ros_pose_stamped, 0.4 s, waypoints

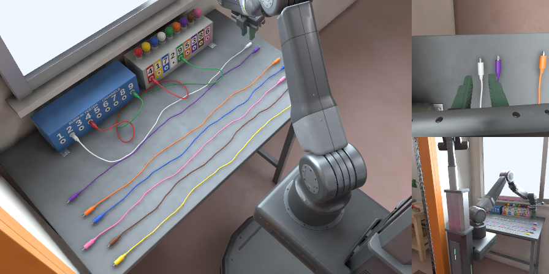R 615 -349 868, 1 -17 -99, -100 -7 0, 24. Base. Camera -32 518 1847, 38 -38 -84, -71 -71 0
pose: {position: {x: 0.6152, y: -0.3488, z: 0.8675}, orientation: {x: 0.729, y: -0.679, z: 0.061, w: 0.058}}
gripper: {position: 0.0244}
base: {forward: 0.0000, left: 0.0000, turn_left: 0.000}

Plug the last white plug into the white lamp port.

pose: {position: {x: 0.6139, y: -0.3594, z: 0.8632}, orientation: {x: 0.717, y: -0.693, z: 0.059, w: 0.059}}
